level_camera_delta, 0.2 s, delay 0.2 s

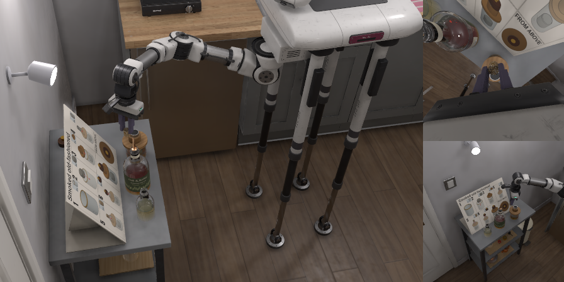R -247 1304 1295, -5 99 -10, -92 -1 40, 22. Base. Camera 1488, 3 72 69, 100 -4 0

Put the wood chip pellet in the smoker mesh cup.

R521509536500517499495 B500500500
